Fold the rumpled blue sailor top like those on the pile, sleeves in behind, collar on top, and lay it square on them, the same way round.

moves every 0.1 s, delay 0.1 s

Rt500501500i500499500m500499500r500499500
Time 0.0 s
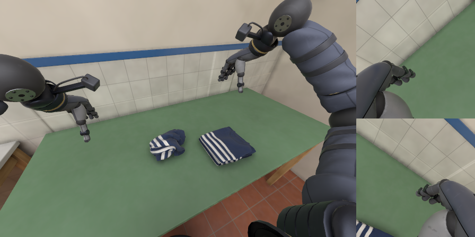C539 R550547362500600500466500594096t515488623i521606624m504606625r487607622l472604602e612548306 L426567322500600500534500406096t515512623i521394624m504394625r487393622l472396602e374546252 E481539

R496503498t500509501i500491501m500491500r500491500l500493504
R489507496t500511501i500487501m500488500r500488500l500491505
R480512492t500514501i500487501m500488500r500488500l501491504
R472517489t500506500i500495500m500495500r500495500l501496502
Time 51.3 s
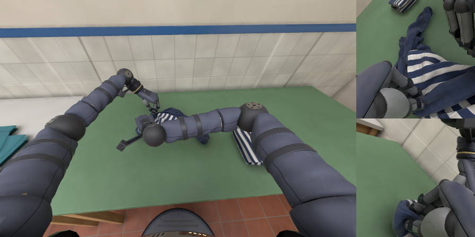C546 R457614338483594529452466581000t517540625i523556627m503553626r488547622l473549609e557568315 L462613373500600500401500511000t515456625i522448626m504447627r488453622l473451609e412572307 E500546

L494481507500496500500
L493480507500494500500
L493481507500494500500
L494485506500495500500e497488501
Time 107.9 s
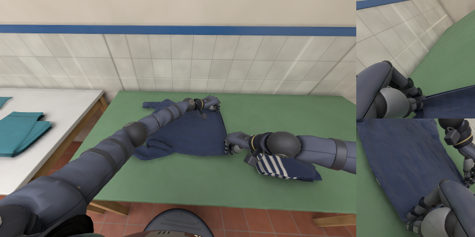C546 R558624316499600501447499585000t515539625i520554626m507552627r487547622l473549609e635549252 L560624388553581526427559464000t514454625i522449626m504446627r488453622l473451609e463589312 E507546

R510504498499501499500 L509505499e514497497
R505502499 Le507499499
L501500500
R500500500
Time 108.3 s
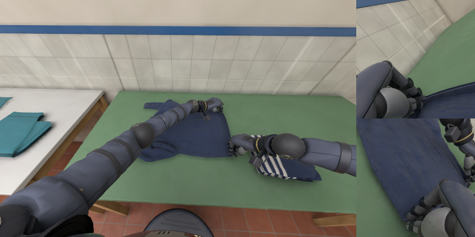C546 R562625315500600500448501585000t515539625i520554626m507552627r487547622l473549609e636549250 L563626387553581525427559465000t514454625i522449626m504446627r488453622l473451609e467588312 E507546

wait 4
Lt505470485i497518492m501512494l499499501
Lt503484492i498508496m501504496r499494500l498493501
Lt501506499i499493500m500492499r499483502l498485501
Lt502514500i500487500m501489499r499481500l500484500
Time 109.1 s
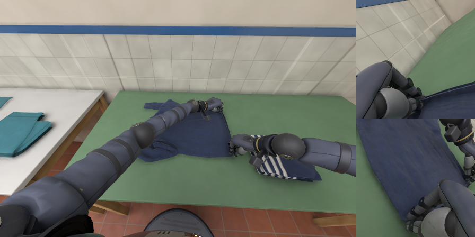C546 R562625315500600500448501585000t515539625i520554626m507552627r487547622l473549609e636549250 L563626387553581525427559465000t514454624i522447626m504444626r487447622l471445610e467588312 E507546

Lt502522500i499484500m500488498r501486500
Lt501521500i499486499m500491499r501493499l501493499
Lt500516500i500494500m500496500r501497499l501495500
Lt499513501i500499500l501496500
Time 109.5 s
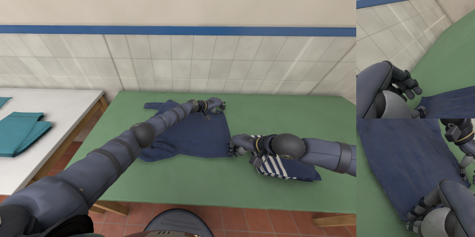C546 R562625315500600500448501585000t515539625i520554626m507552627r487547622l473549609e636549250 L564626388553581525427559465024t516471622i521431625m504432625r488432622l472432609e467588312 E507546

Lt499512501i500502500m500501500
Lt499511502
Lt499511502
Lt499511503
hold
Lt498511503
hold
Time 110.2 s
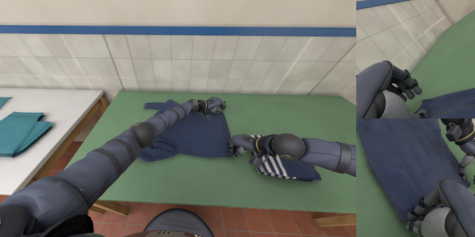C546 R562625315500600500448501585000t515539625i520554626m507552627r487547622l473549609e636549250 L564625388553581525427559465026t516473624i521433625m504432625r488432621l473430609e467588312 E507546

hold
hold
L499502500
L498497500500500501500
L498491500e490488508
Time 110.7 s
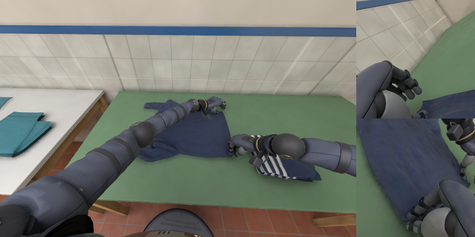C546 R562625315500600500448501585000t515539625i520554626m507552627r487547622l473549609e636549250 L563624387553581525427558465029t515477625i521433625m504433625r488432621l473430609e465587313 E507546

L498485499500500502500e489482511
L497482499499500502500t500501500
L496481498499500502500t501493499
L490481496499500502500t501491499
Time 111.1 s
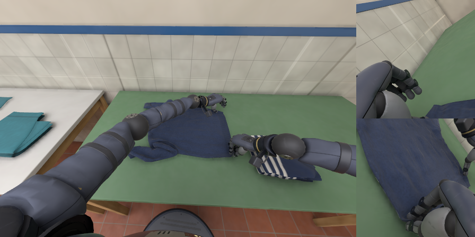C546 R562625315500600500448501585000t515539625i520554626m507552627r487547622l473549609e636549250 L562617387550583525425556464034t514482626i521433625m504433625r488432621l473430609e460579317 E507546

L482480493499500503500t501492499
L471480491498500504500
L464480489497500505500
L461481487497499506500
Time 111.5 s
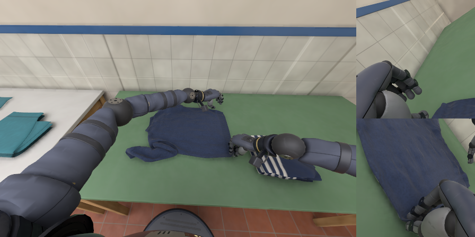C546 R562626315500600500448501585000t515539625i520554626m507552627r487547622l473549609e636549250 L551609383545586523423551462027t515474625i521433625m504433625r488432621l473430609e445563322 E507546

L461481487497499506500
L461480487496499506500
L462480487496499505500e470461493
L462480488497499505500e470466490
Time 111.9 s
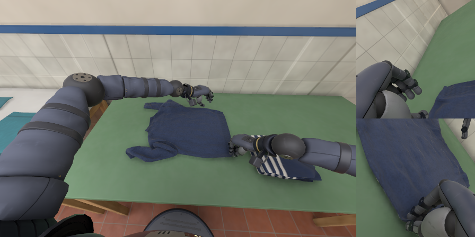C546 R562626315500600500448501585000t515539625i520554626m507552627r487547622l473549609e636549250 L533601377538590520420543458027t515474625i521433625m504433625r488432621l473430609e430543320 E507546

L462480488497500506500e470472488
L462480488497500506500e469477486
L462480487497499506500
L462480487497499506500
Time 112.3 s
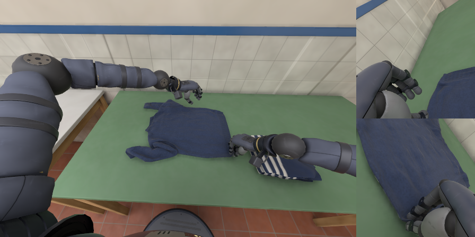C546 R562625315500600500448501585000t515539625i520554626m507552627r487547622l473549609e636549250 L516592372530594516417534456026t515474625i521433625m504433625r488432621l473430609e417531314 E507546

L462480488497500506500
L462483488497500505500
L461487487497500505500
L460492485497501505500e470497480
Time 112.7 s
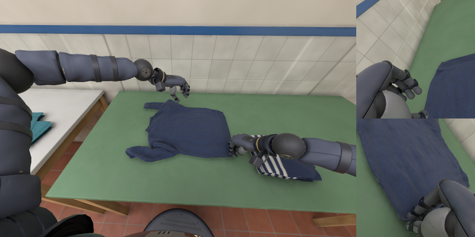C546 R562625315500600500448501585000t515539625i520554626m507552627r487547622l473549609e636549250 L499585366522597513415526454026t515474625i521433625m504433625r488432621l473430609e403528306 E507546

L459495484497502505500e470499479
L459497484497502505500
L459498484498502505500
L458499484498502505500
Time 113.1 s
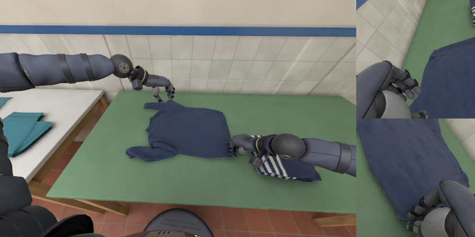C546 R562626315500600500448501585000t515539625i520554626m507552627r487547622l473549609e636549250 L480584358516598509412518455026t515474625i521433625m504433625r488432621l473430609e390529296 E507546

L458498484497502505500e475507476
L459498484497501505500e477505475
L460498484498501505500e478506474
L459498484498502505500e480509475
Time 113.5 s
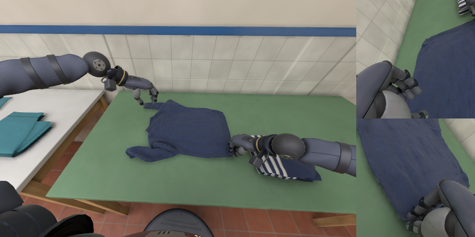C546 R562626315500600500448501585000t515539625i520554626m507552627r487547622l473549609e636549250 L464583352510599506411511456026t515474625i521433625m504433625r488432621l473430609e381532288 E507546

L458498484497502505500e481511475
L458498484497502505500e483513476
L460498484497502504500e485512476
L468498487498501504500
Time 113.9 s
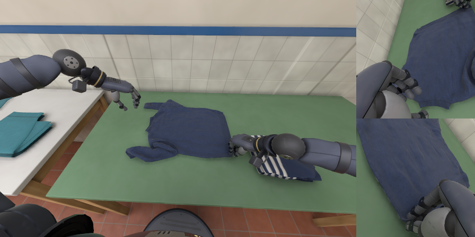C546 R562625315500600500448501585000t515539625i520554626m507552627r487547622l473549609e636549250 L444582343503600502409503459026t515474625i521433625m504433625r488432621l473430609e371538273 E507546

L478498491499501503500
L489499496499501502500
hold
L500500500
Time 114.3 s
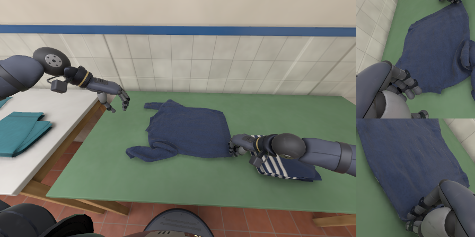C546 R562625315500600500448501585000t515539625i520554626m507552627r487547622l473549609e636549250 L437582341500600500408500460026t515474625i521433625m504433625r488432621l473430609e369540270 E507546

hold
L500500500t500501500i500499500m500499500r500499500l500499500
L500503498500501500500t500507500i500493500m500493500r500493500l500493500
L500508495500504500500
L500515491500507500500
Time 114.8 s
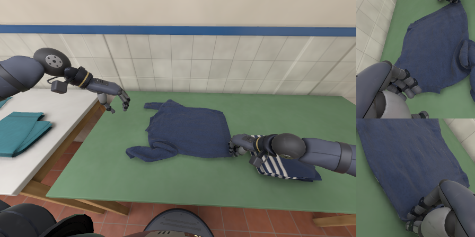C546 R562625315500600500448501585000t515539625i520554626m507552627r487547622l473549609e636549250 L437583340500600500407500463036t515479625i521427625m504427625r488427621l473425610e369541269 E507546

L499520486500509500500
L499523484500511500500
L499524484500512500500
L499524484500511500500
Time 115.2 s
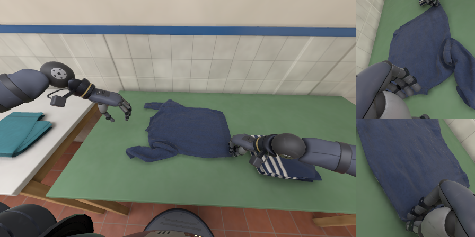C546 R562625315500600500448501585000t515539625i520554626m507552627r487547622l473549609e636549250 L437593334500600500402500478040t515481625i521426625m504426625r488425621l473423609e368545267 E507546

L499524484500511500500
R500500500 L500524484499512500500
L500523484499511500500
L499520486500509500500
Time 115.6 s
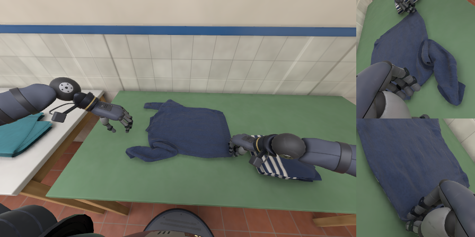C546 R562625315500600500448501585000t515539625i520554626m507552627r487547622l473549609e636549250 L437603327500600500400500495040t515481625i521426625m504426625r488425621l473423609e367548266 E507546

L499516490500508500500
L500509494500505500500
L500503498
hold
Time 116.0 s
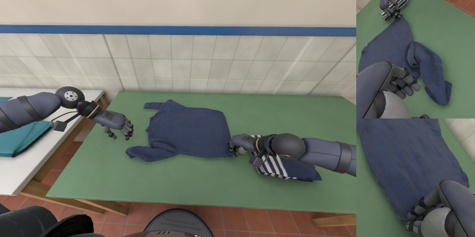C546 R562625315500600500448501585000t515539625i520554626m507552627r487547622l473549609e636549250 L437608324500600500400500502040t515481625i521426625m504426625r488425621l473423609e366549265 E507546

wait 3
L500500501
L500501501
hold
hold
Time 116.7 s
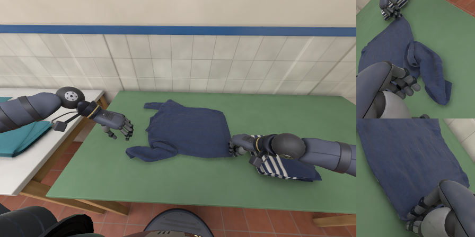C546 R562625315500600500448501585000t515539625i520554626m507552627r487547622l473549609e636549250 L437608324500600500400500502040t515481625i521426625m504426625r488425621l473423609e367549265 E507546

Lt500498500i500501500
L501504498500501500500t500496499r500503500l500503500
L503510496t501489498i500505499m500502499
L504516494500502500500t500497500i500501500m500501500
L504519493500503500500t500491499i500505500m500503500
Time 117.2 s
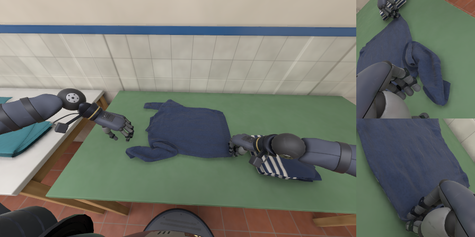C546 R562625315500600500448501585000t515539625i520554626m507552627r487547622l473549609e636549250 L437611323500600500400500503032t516474623i521428625m504426625r488427621l473426609e367550266 E507546

L504520493500503500500t500502501i500500501m500500501
L504518494500502499500t500504500m500502500
L503516495t500506501m500501500
L502515496500501500500
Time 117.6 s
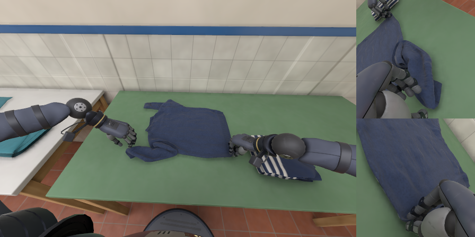C546 R562625315500600500448501585000t515539625i520554626m507552627r487547622l473549609e636549250 L439619320500600500400500507032t515475624i521429626m504428625r488428621l473426609e367551267 E507546

L502513498
L502512498
L501510498
L501507498
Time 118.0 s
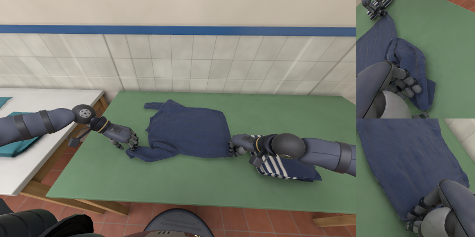C546 R562625315500600500448501585000t515539625i520554626m507552627r487547622l473549609e636549250 L440625319500600500400500508034t515477625i521429626m504429625r488428621l473426609e367552268 E507546

L500503500
hold
hold
Lt500495500i500505500m500504500r500504500l500504500
Lt500494500
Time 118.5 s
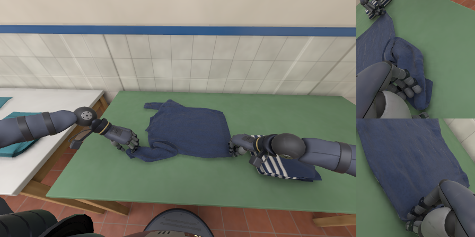C546 R562625315500600500448501585000t515539625i520554626m507552627r487547622l473549609e636549250 L440626319500600500400500508033t515477625i521430626m504429625r488428621l473426609e367552269 E507546

Li500506500m500504500r500504500l500504500
Lt500495500i500506500m500504500r500504500l500505500
Lt500496500i500506500m500504500r500504500l500505500
Lt500496500i500507500m500504501r500504500l500505500
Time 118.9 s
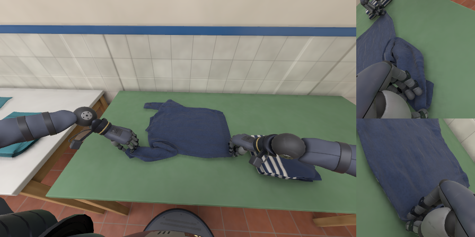C546 R562625315500600500448501585000t515539625i520554626m507552627r487547622l473549609e636549250 L440626319500600500400500508021t515471625i521435626m504434625r488433621l472432610e367552269 E507546

Lt500495500i500507499m500504500r500504500l500506500
Li500507499m500505500r500504500l500506500
Lt500495500i500507500m500505500r500504500l500506500
Lt500495500i500506500m500505500r500504500l500506500
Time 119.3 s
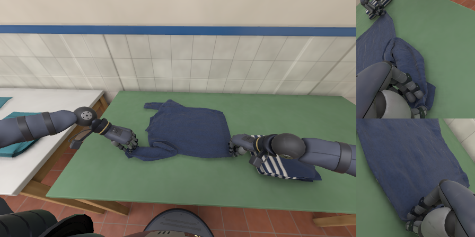C546 R562625315500600500448501585000t515539625i520554626m507552627r487547622l473549609e636549250 L440626319500600500400500508010t515466625i521442626m504440625r488438621l472439610e367552269 E507546

Lt499495500i500507500m500505500r500504500l500506500
Lt500495500i500508499m500505500r500504500l500506500
Lt500494500i500508498m500505500r500504500l500506500
Lt500492499m500505500r500504500l500506500
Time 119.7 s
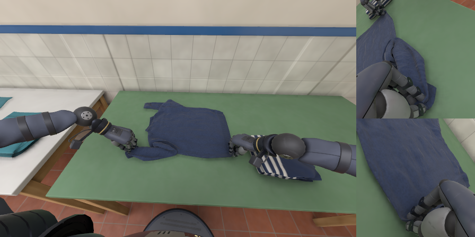C546 R562625315500600500448501585000t515539625i520554626m507552627r487547622l473549609e636549250 L440626319500600500400500508001t515462625i521447626m504446626r488443621l472446610e367552269 E507546

Lt500494499i500504499m500506500r500505500
Lt500496499m500506500r500505500
Lt501488496i499507497m500502498r500507500
Lt503475490i498514494m501505496
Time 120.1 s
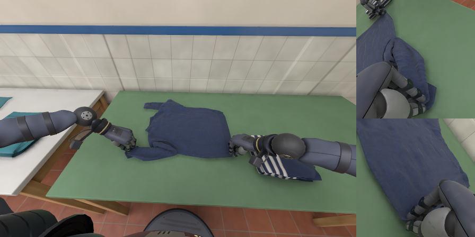C546 R562625315500600500448501585000t515539625i520554626m507552627r487547622l473549609e636549250 L440626319500600500400500508000t515462626i522448626m504450627r488448622l472451610e367552269 E507546

Lt504464483i497520491m501508494
Lt505463482i497522490
hold
Lm501510495
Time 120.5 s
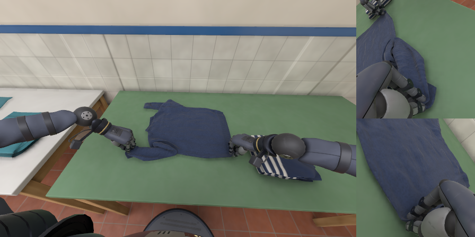C546 R562625315500600500448501585000t515539625i520554626m507552627r487547622l473549609e636549250 L440626319500600500400500508000t515460625i522449626m504449626r488453621l472451610e368552269 E507546

L500501499
hold
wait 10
L501497499500499500500
L503492498500498500500
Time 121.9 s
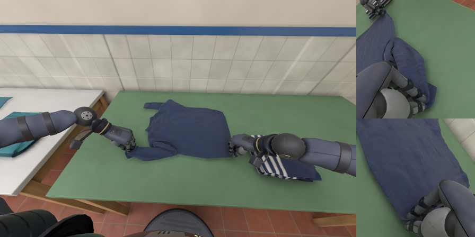C546 R562625315500600500448501585000t515539625i520554626m507552627r487547622l473549609e636549250 L440626319500600500400500508000t515460625i522449626m505449626r488453621l472451610e367552268 E507546

L505485498500497500500
L507480498500496500500
L508479498500495500500
L508479498500494500500
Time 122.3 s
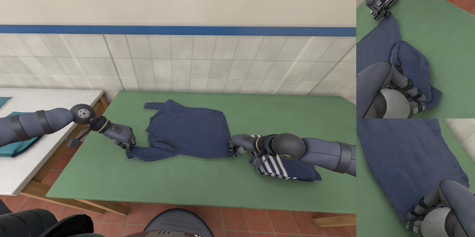C546 R562625315500600500448501585000t515539625i520554626m507552627r487547622l473549609e636549250 L442620318500600500400500504000t515460625i523449626m505449626r488453621l472451610e367551267 E507546

L509478498500493500500
L512476498500492500500
L514476499500490500500
L516475499500489500500
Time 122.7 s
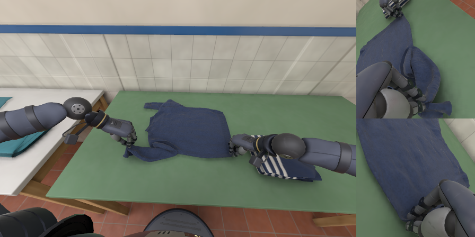C546 R562625315500600500448501585000t515539625i520554626m507552627r487547622l473549609e636549250 L447611317500600500400500493000t515460625i523449626m505449626r488453621l472451610e366550265 E507546

L517474499500488500500
L517474499500488500500
L517474499500488500500
L517475499499487500500
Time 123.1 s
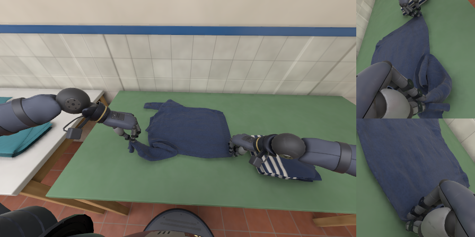C546 R562625315500600500448501585000t515539625i520554626m507552627r487547622l473549609e636549250 L454599317500600500403500476000t515460625i523449626m505449626r488453621l472451610e367548266 E507546

L517474499500487500500
L517475499500488500500
L514480499500491500500
L509486499500493499500
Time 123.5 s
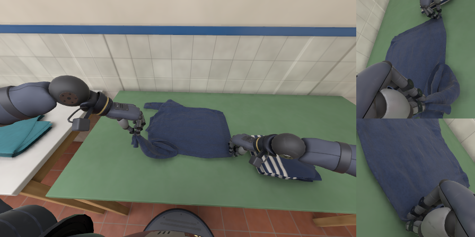C546 R562625315500600500448501585000t515539625i520554626m507552627r487547622l473549609e636549250 L462587317500600500410500456000t515459625i523449626m505449626r488453621l472451610e370542271 E507546

L504492500
L501497500500499500500
hold
hold
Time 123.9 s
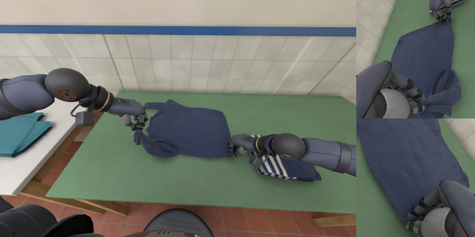C546 R562625315500600500448501585000t515539625i520554626m507552627r487547622l473549609e636549250 L464584317500600500412500452000t515459625i523449626m505449626r488453621l472451610e370541272 E507546

hold
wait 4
L505498499500498500500e503492503
R500499500500501500500 L512496498500496500500
R500498500500502500500 L519493497500494500500
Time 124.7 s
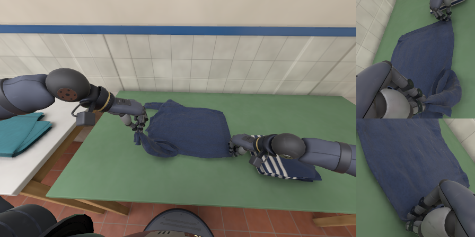C546 R562625315500600500448501585000t515539625i520554626m507552627r487547622l473549609e636549250 L465584317500600500413500451000t515459625i523449626m505449626r488453621l472451610e372538274 E507546

R500497500500503500500 L523491497500492500500
R501497501 L525489497500491500500
R501498501500502500500 L525490497500491500500
R500497500500503501500 L525490497500491500500
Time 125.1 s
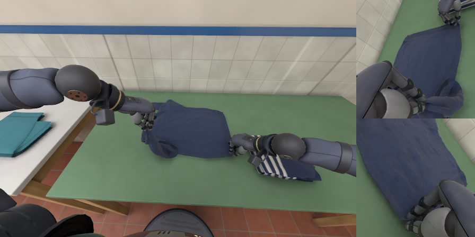C546 R562624316500600500451501587000t515539625i520554626m507552627r487547622l473549609e636549250 L475580315500600500420500441000t515459625i523449626m505449626r488453621l472451610e379530282 E507546

R500497500500503501500 L525490497500491500500
R500497500500503500500 L525490497500491500500e526474516
R500497501500503500500 L525490497500491499500e528473513
R500497502501503500500 L524489499500491499500
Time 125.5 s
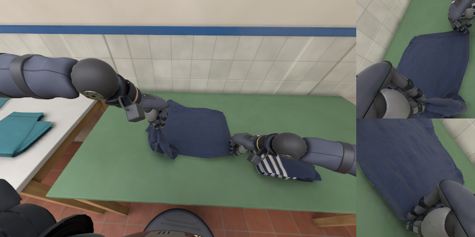C546 R562623316500600500455500589000t515539625i520553626m507552627r487547622l473549609e636549250 L486576314500600500428500430000t515459625i523449626m505449626r488453621l472451610e390518290 E507546

R501496503501503500500 L522489503501490499500
R501494504500503500500 L521488507502489499500
R501493506500504500500 L519487510502488499500
R501493507500504500500 L518486513502488498500
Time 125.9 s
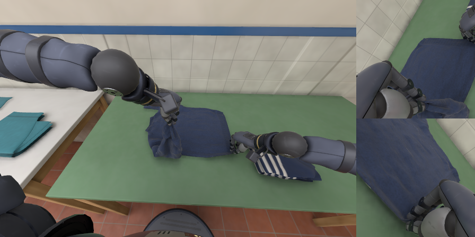C546 R563621317500600500459499591000t515539625i520554626m507552627r487547622l473549609e636549251 L496571316501600502440502420000t515459625i523449626m505449626r488453621l472451610e401510294 E507546

R501493508500504500500 L518486514503488498500
R501493508500504500500 L518487514503488498500
R501493507500504500500 L518487513503489499500
R501494506500504500500 L515489511502491499500
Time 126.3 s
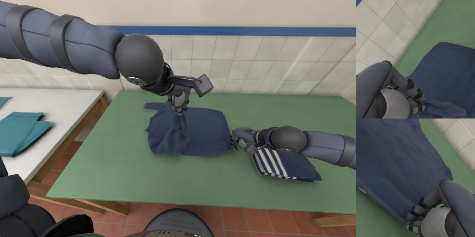C546 R563618321499600500465499594000t515539625i520553626m507552627r487547622l473549609e635547252 L504565323503600506456506411000t515459625i523449626m505449626r488453621l472451610e413504297 E507546

R501495504 L510492508502493499500
R500497502 L504496504
hold
hold
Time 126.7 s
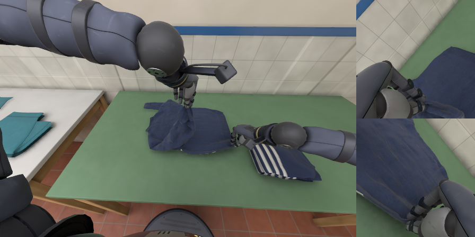C546 R563616322499600500468499595000t515539625i520553626m507552627r487547622l473549609e635547253 L507562326503600508463509407000t515459625i523449626m505449626r488453621l472451610e416502297 E507546

hold
hold
hold
hold
